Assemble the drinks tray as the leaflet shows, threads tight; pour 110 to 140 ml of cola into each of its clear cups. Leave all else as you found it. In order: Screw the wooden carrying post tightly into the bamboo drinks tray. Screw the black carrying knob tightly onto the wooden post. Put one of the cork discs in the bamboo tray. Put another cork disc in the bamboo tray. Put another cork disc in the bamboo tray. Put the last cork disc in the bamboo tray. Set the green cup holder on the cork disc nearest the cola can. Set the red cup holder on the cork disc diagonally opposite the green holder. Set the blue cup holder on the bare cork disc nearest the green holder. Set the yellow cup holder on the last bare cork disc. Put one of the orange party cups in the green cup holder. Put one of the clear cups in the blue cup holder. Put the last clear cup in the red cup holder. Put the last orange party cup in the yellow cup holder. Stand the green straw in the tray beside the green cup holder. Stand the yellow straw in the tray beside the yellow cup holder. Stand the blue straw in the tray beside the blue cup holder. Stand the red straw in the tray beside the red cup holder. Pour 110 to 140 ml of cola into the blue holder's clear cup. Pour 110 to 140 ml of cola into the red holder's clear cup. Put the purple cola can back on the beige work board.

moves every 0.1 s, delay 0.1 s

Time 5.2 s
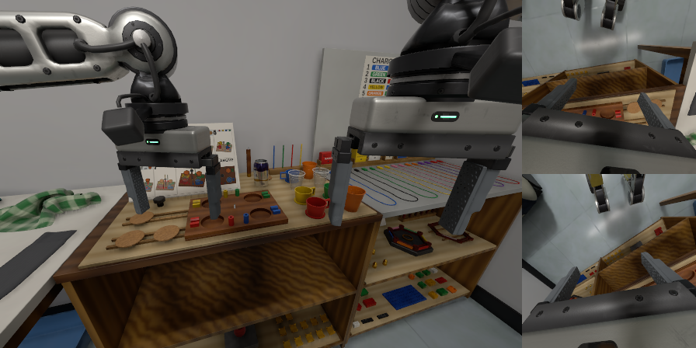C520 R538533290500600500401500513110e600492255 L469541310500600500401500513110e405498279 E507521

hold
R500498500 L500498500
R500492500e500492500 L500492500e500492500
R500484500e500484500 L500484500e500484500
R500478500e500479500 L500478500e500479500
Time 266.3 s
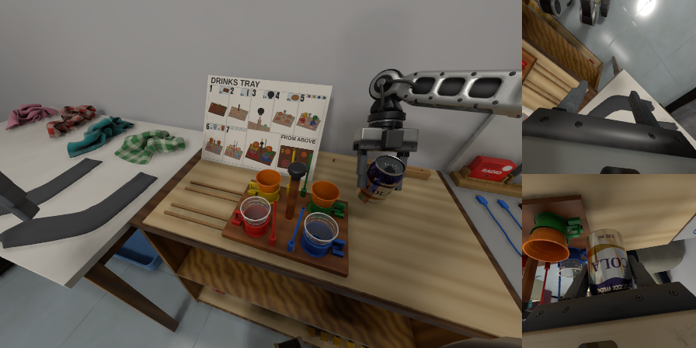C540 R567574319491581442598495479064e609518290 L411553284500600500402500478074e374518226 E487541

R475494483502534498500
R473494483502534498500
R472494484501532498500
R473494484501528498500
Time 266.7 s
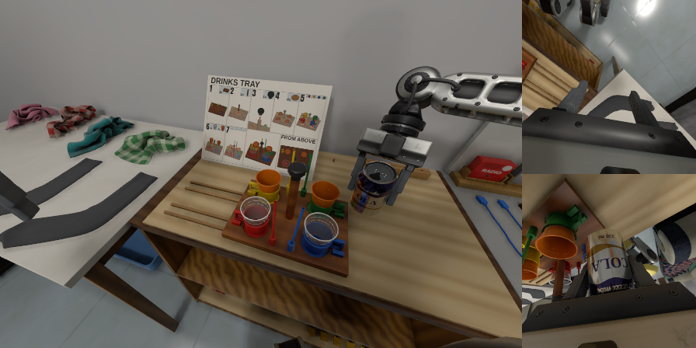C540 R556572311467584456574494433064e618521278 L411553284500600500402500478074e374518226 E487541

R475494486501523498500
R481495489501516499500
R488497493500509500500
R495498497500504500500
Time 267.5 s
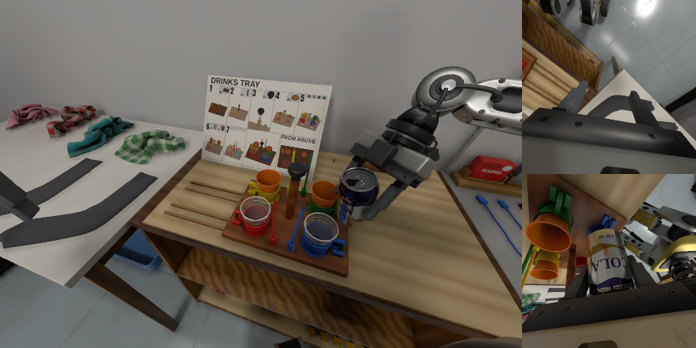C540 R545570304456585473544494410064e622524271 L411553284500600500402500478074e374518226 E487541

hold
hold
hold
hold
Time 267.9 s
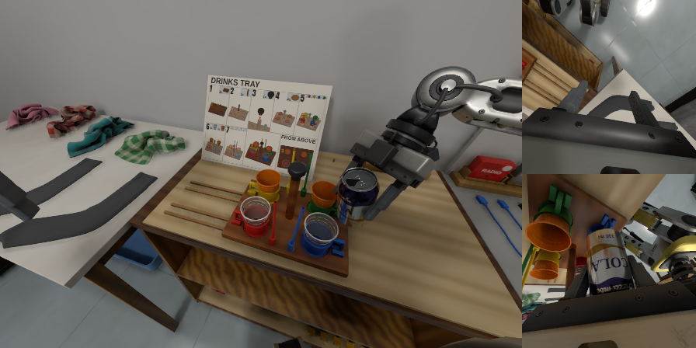C540 R545570304456585472544494410064e622524271 L411553284500600500402500478074e374518226 E487541

R501504500501500494500
R503511501502500487500e494490511
R504518501504500479500e488483519
R506522501506500474500e481479526
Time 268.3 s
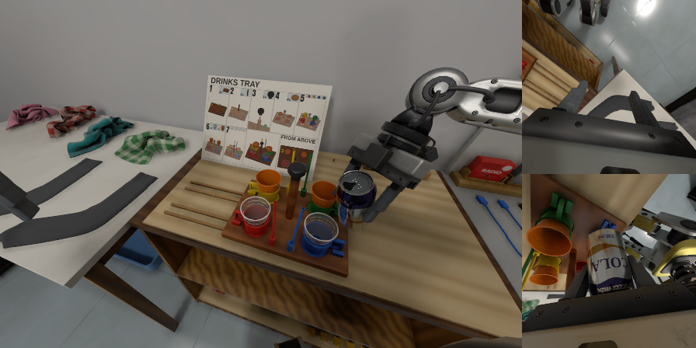C540 R545572304464589474543491410064e621522273 L411553284500600500402500478074e374518226 E487541

R509519502506500471500e477477529
R511512502505500472500e472476529
R510506502505500476500
R508501502505500480500
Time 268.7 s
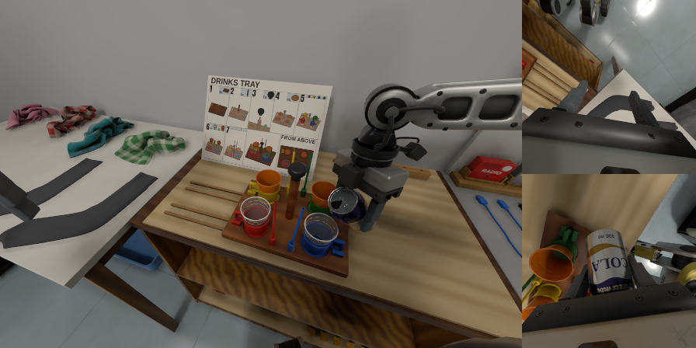C540 R549581305504598481537481409064e611513285 L411553284500600500402500478074e374518226 E487541

R505499501503500487500
R502499500501500494500
R501499500500500497500
R500499500500500497500
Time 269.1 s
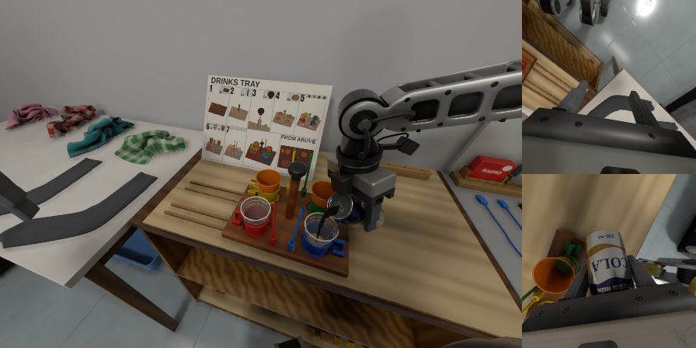C540 R551581306524596486533479408064e604508291 L411553284500600500402500478074e374518226 E487541

R500499500501500496500
R500500500501500496500
R500499500501500497500
R500499500500500497500
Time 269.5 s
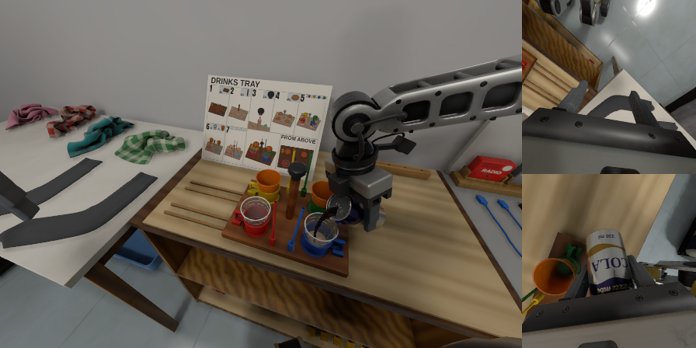C540 R551581306529595487532478408064e601507293 L411552284500600500402500478074e374518226 E487541

R500499500500500497500
R500499500501500497500
R501499500501500497500
R500499500500500497500
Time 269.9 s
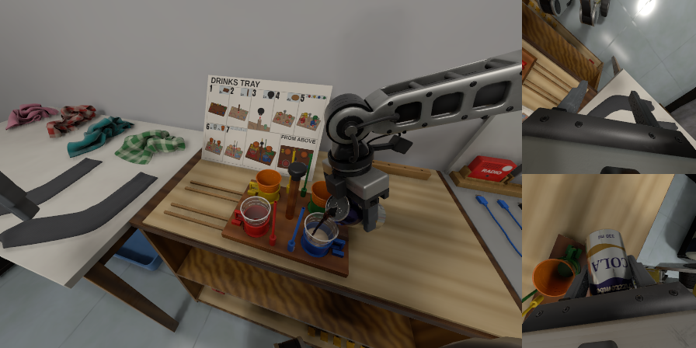C540 R551581306533594488531477408064e599506295 L411552284500600500402500478074e374518226 E487541

R500499500500500497500
R500499500501500497500
R500499500501500498500
R500498500500500498500
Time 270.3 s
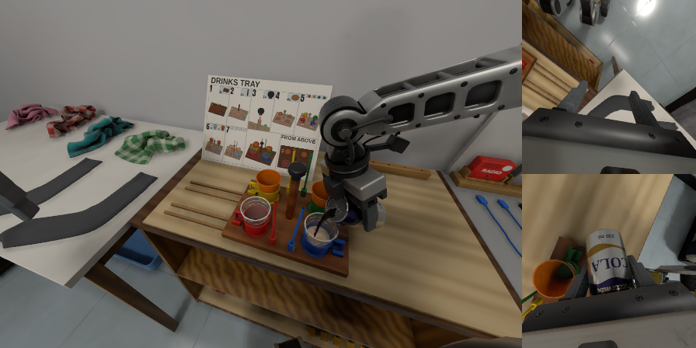C540 R552581306537592489529476407064e597505296 L411552284500600500402500478074e374518226 E487541

R500498500500500498500
R500499500501500497500
R500499500
R500498500500500498500
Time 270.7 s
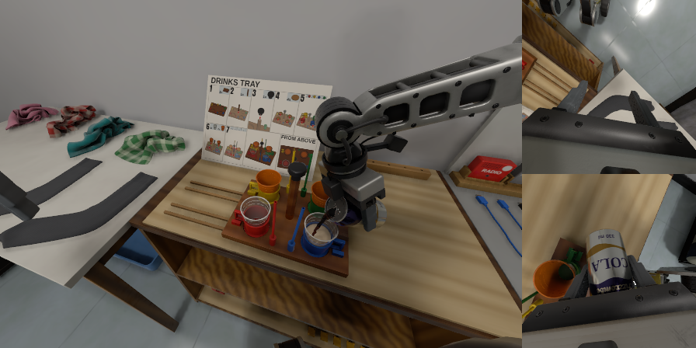C540 R552581306540591489529476407064e595504297 L411552284500600500402500478074e374518226 E487541

R500498500500500498500
R500499500501500498500
R500499500501500498500
R500499500500500498500
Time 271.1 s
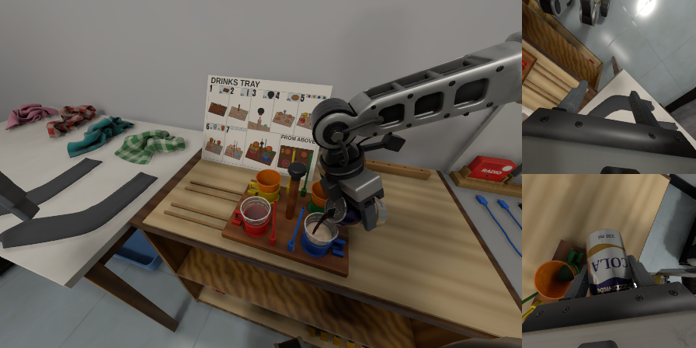C540 R552580306543590490528476407064e593503298 L411553284500600500402500478074e374518226 E487541

R500499500500500498500
R500498500500500498500
R500498500500500498500
R500498500501500498500
